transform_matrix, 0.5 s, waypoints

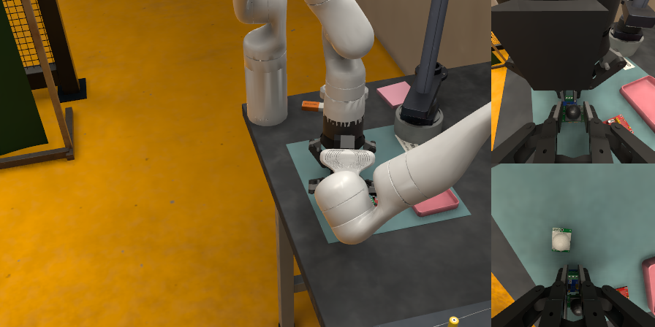R 224 -100 28, 3 1 -100, -31 95 0, 14. L 269 -78 42, -77 -24 -59, -30 95 0, 31. Camera 1169 179 894, -68 -35 -65, -42 91 -5
right matrix: -0.950 -0.310 0.031 0.224 -0.310 0.951 0.013 -0.100 -0.034 0.003 -0.999 0.028; gripper: 0.014
left matrix: -0.561 -0.299 -0.772 0.269 -0.177 0.954 -0.240 -0.078 0.809 0.002 -0.588 0.042; gripper: 0.031

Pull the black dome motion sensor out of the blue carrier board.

right matrix: -0.951 -0.306 0.033 0.224 -0.306 0.952 0.010 -0.100 -0.035 -0.001 -0.999 0.028; gripper: 0.000
left matrix: -0.561 -0.299 -0.772 0.268 -0.178 0.954 -0.240 -0.078 0.808 0.003 -0.589 0.049; gripper: 0.000
